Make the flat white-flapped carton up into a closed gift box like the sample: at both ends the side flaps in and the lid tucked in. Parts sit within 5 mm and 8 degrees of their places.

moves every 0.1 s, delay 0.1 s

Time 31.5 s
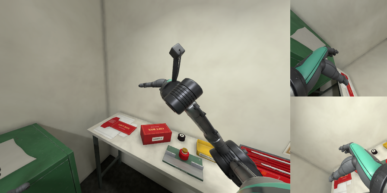C517 R511515353434516573574500567096t515488623i521606624m504606625r487607622l472604602e582568315 L417575291523494597597510478096t515512623i521394624m504394625r487393622l472396602e457609165 E468511

hold
R517483504507507494500e466528499 L500496500e505498502
R537469506512515485500e430548490 L500488499e512493505
R515478501503506494500e381553471 L500479499e517486508
R480489494492493508500e363529452 L500473499e517482509
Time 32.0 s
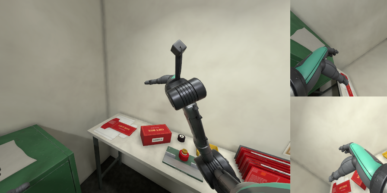C517 R519510356444516581580485558096t515488623i521606624m504606625r487607622l472604602e568580314 L417574292523494597597510478096t515512623i521394624m504394625r487393622l472396602e459611166 E468511

R469488492491489512500e382502449 L500472499e516480510
R481483496e424486456 L499475499e513480508
R494482500e456480465 L500480500e512479506
R500486502e470482466 L501485501e512478503
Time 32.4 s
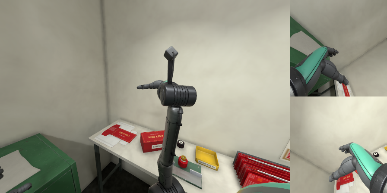C515 R508515357434516573574499567096t515488623i521606624m504606625r487607622l472604602e525594301 L415574296523493597597510478096t515512623i521394624m504394625r487393622l472396602e463614174 E468511

R500494502e471487466 Le511484503
hold
R499502500499500500500 L499503500
hold
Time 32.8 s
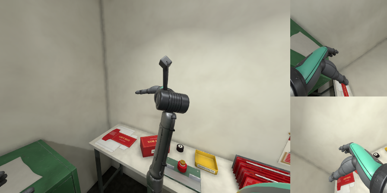C514 R507518359434516573574500567096t515488623i521606624m504606625r487607622l472604602e513595291 L413577297522494597597510478096t515512623i521394624m504394625r487393622l472396602e465614177 E468511

R500499501
hold
E506505
E528520
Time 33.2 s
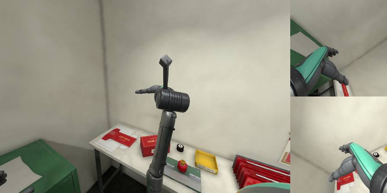C514 R507518359434517573574500567096t515488623i521606624m504606625r487607622l472604602e513594291 L413577297522494597597510478096t515512623i521394624m504394625r487393622l472396602e465614177 E468511

E561543
E596568
E622588
E633596
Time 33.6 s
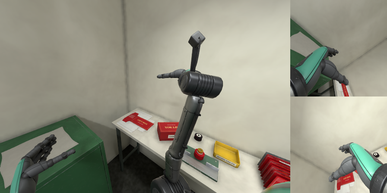C525 R539514356453517587588500548096t515488623i521606624m504606625r487607622l472604602e528590288 L433573318545494589589510456096t515512623i521394624m504394625r487393622l472396602e455609188 E482521

E627591
E604574
E568548
hold
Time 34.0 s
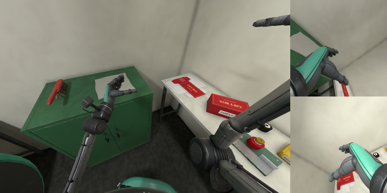C545 R596506327500517599600500500096t515488623i521606624m504606625r487607622l472604602e555582273 L486565345582494557557510418096t515512623i521394624m504394625r487393622l472396602e443602221 E511542

hold
hold
hold
hold
hold
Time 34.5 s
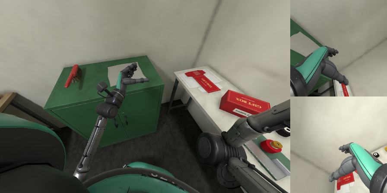C548 R604505320508517598600500492096t515488623i521606624m504606625r487607622l472604602e558581270 L495564347587494550550510414096t515512623i521394624m504394625r487393622l472396602e442601227 E515545

hold
B503500496
B508501489
B514503479
B520504471
B527504462
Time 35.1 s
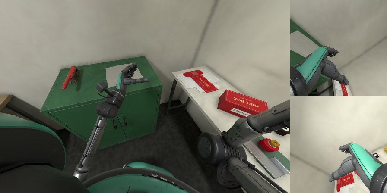C548 R604505320508516598600500492096t515488623i521606624m504606625r487607622l472604602e558581270 L495564347587493550550510414096t515512623i521394624m504394625r487393622l472396602e442601228 E515545

B533504455
B537505448
B540506442
B543506437
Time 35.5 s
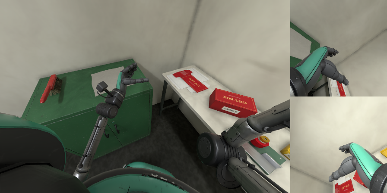C548 R604505320508517598600500492096t515488623i521606624m504606625r487607622l472604602e558581270 L495564347587494550550510414096t515512623i521394624m504394625r487393622l472396602e442601227 E515545

B546506434
B548506433
B548506432
B547506432
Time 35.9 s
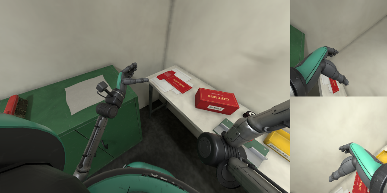C548 R604505320508516598600500492096t515488623i521606624m504606625r487607622l472604602e558581270 L495564347587493550550510414096t515512623i521394624m504394625r487393622l472396602e443601227 E515545

B546505434
B544505437
B541505441
B537506447
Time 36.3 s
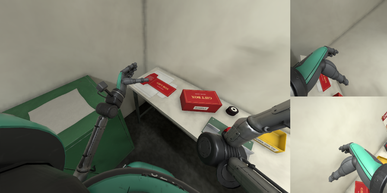C549 R604505320508517598600500492096t515488623i521606624m504606625r487607622l472604602e558581270 L495564347587494550550510414096t515512623i521394624m504394625r487393622l472396602e442601227 E515545

B532505454
B527504462
B521503469
B515503478
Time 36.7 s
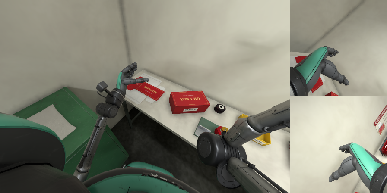C549 R604505320508517598600500492096t515488623i521606624m504606625r487607622l472604602e558581269 L495564347587494550550510414096t515512623i521394624m504394625r487393622l472396602e442601226 E515545

B509502487
hold
hold
hold
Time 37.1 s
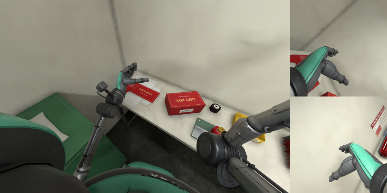C549 R604505320508517598600500492096t515488623i521606624m504606625r487607622l472604602e558581269 L495564347587494550550510414096t515512623i521394624m504394625r487393622l472396602e442601226 E515545

hold
hold
hold
Lt503498501i500498499
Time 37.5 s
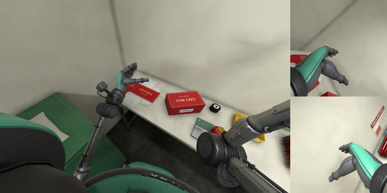C548 R604505320508517598600500492096t515488623i521606624m504606625r487607622l472604602e558581270 L495564347587494550550510414096t515512623i521394624m504394625r487393622l472396602e442601227 E515545

Lt530479502i501490496m500493499r500498499
Lt556449491i503474485m500482496r499488496l498497498
Lt556421471i505467477m500468489r497480491l494491493
Lt522411454i505472477m500463480r496468480l490485487
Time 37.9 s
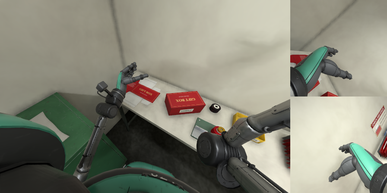C548 R604505320508517598600500492096t515488623i521606624m504606625r487607622l472604602e558581270 L495564347587494550550510414093t545494625i522385620m504386624r487390620l472395602e442601227 E515545

Lt490431460m500476485r496475482l490482483
Lm501489491r498485488l493488488
Lt485484491m501494494r499494493
Lt492494497l499498497
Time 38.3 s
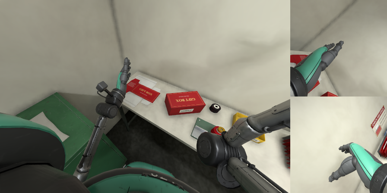C548 R604505320508517598600500492096t515488623i521606624m504606625r487607622l472604602e558581270 L495564347587494550550510414032t565403578i526360602m504352607r483358601l461379588e442601227 E515545

Rt504502501i500502499 Lt494496499m500496496
Rt531521502i501510496m500507499r500502499
Rt555551491i503526485m500518496r499512496l498503498 Lt498499499
Rt555579471i505533477m500534487r497520491l494509493 Lt501500499
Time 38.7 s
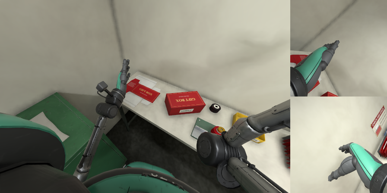C548 R604505320508517598600500492096t523492624i521607624m504608625r487607621l472604602e558581270 L495564347587494550550510414028t556397575i527360601m505347602r483355597l461379587e442601227 E515545

Rt521590454i505528477m500533484r496532480l490515487 Lt500500499
Rt490569460m500523486r496525482l490518483
Rm501512490l493512488 Lt499500500
Rt485514492m501508493r499506493 Li500497496
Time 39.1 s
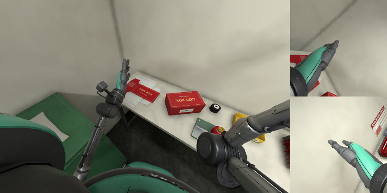C548 R604505320508517598600500492039t574587584i526639603m504645610r484638604l464617593e558581270 L495564347587494550550510414028t556396574i527360601m505346602r483355597l461379587e442601227 E515545

Rt492506497m500506494l499502497
Rt494503499m500503497 L501500500
Rt496502500r500501499 L504501500500502502500
Rt498501499 L511502499501505505500
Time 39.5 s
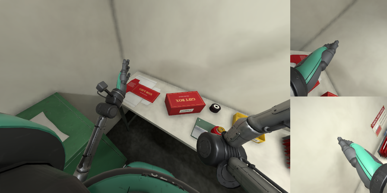C548 R604505320508517598600500492029t557603575i527640601m504653602r483644598l460622587e558581270 L495564347587494550550510414028t555396574i526360601m505346602r483355597l461379587e442601227 E515545

L520505499502508510500e487501515
L528509498503511514500e484501522
L533514496504515519500e477499529
L535521493505518524500e469497536
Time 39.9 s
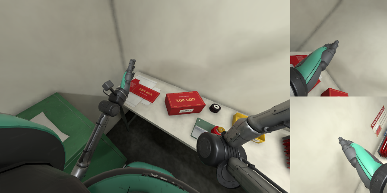C548 R604505320508517598600500492028t555604575i527640601m504653602r482645597l461621587e558581270 L503567346591503541540517410028t555396574i526360601m505346602r483355597l461378587e438601232 E515545

L533528492506520528500e465492541
Ri500503496 L527536491508521532500e462487545
L518542492509522535500e460480547
L505548494509523537500e459473548
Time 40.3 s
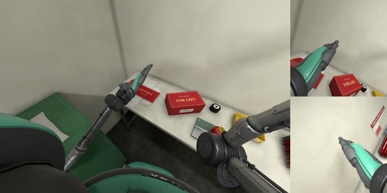C548 R604505320508517598600500492028t555604575i527640601m504653602r482645597l461621587e558581270 L516578342592535518505533406028t555396574i526360601m505346602r483355597l461378587e424598248 E515545

L489551498509522539500e459466546
L472551503509521539500e460460542
L457547507508520538500
L445540511506518536500
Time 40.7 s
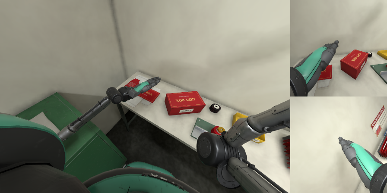C548 R604505320508517598600500492028t555604575i526640601m504653602r482645597l461622587e558581270 L512600341564577500459534415028t555396574i526360601m505346602r483355597l461378587e408586265 E515545

L437531514504516533500e470453524
L434522515503514530500e474454519
L435513514502511526500e478457513
L441507511501509521500e483464507
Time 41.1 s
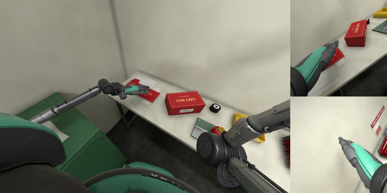C548 R604505320508517598600500492028t555604575i526640601m504653602r482645597l460622587e558581270 L486614345522597495430512430028t555396574i526360601m505346602r483355597l460378587e396568275 E515545

L450502509500506516500e487471503
L461500507499504512500e491478502
L475499504499503508500
L487499501
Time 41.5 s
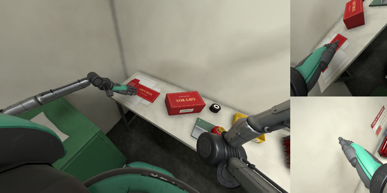C548 R604505320508517598600500492028t555604575i526640601m504653602r482645597l460622587e558581270 L465616349498600494422495437028t555396574i526360601m505346602r483355597l460378587e390555276 E515545

L497499500
hold
hold
R496499502500499499500e504501499
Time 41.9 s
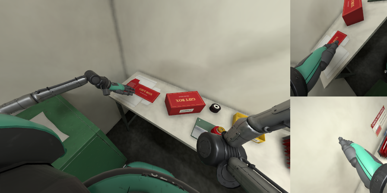C548 R604505320508517598600500492028t555604575i526640601m504653602r482645597l460622587e558581270 L461616349494600493422491439028t555396574i526360601m505346602r483355597l460378586e389554276 E515545

R478493517497492491500e524503495
R457489532494484482500e548500493
R444489540492479478500e561493492
R440495540492478477500e562485493
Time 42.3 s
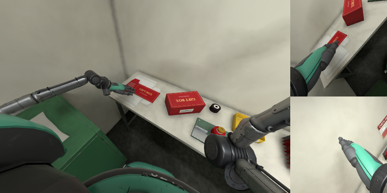C548 R595502326501519598599488502028t555604575i526640601m504653602r482645597l460622586e567582268 L461616349494600493422492438028t555396574i526360601m505346602r483355597l460378586e389554276 E515545

R438501537491478477500e547482496
R436509535490478477500e524486502
R435515531490477477500e507491505
R435522529490478477500e500495505
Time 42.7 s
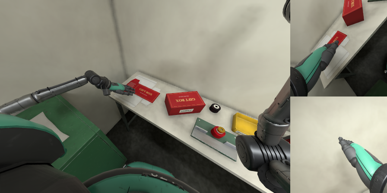C548 R570503341481534592586460532028t555604574i526640601m504653602r483645597l460622586e585576268 L461616349494600493422491438028t555396574i526360601m505346602r483355597l460377586e389554276 E515545

R437529525489478477500e499496504
R440535521489479478500e499496503
R444542517488479479500
R447548514488480479500
